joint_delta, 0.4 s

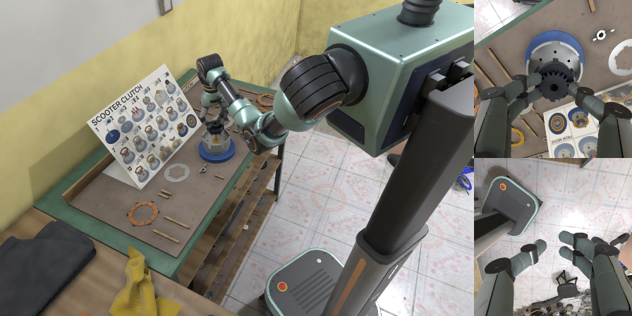R joints -21 20 136 20 -112 66, 286 -277 158, 1 0 -100, 64 -77 1, 16, tips 0 -17 146, 12 16 147, -12 16 147. L joints 29 -6 78 -5 -108 -89, 562 189 159, -1 -1 -100, 0 100 -1, 33, tips 0 28 145, 12 -22 146, -12 -22 146. Torso joints 891. Base. Camera -291 648 940, 59 -38 -71, -55 -83 -1

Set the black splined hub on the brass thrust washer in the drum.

R499501500501501501499t500500500i500501499m500500500 L494501473502531504486t500480493i500516494m500516494
